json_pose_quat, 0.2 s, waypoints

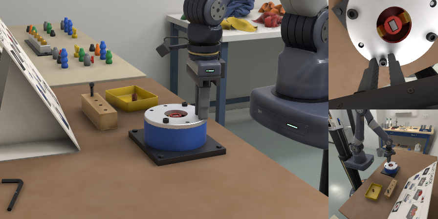R 412 49 948, 0 -1 -100, -35 -94 1, 19. Base. Camera 1043 947 1329, -48 -81 -33, -86 51 0
{"arm": {"position": [0.412, 0.049, 0.948], "rotation": [0.003, 0.984, -0.176, 0.000], "gripper": 0.019}, "base": [0.000, 0.000, 0.000]}

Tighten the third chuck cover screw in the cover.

{"arm": {"position": [0.412, 0.050, 0.948], "rotation": [0.003, 0.998, 0.063, -0.004]}}
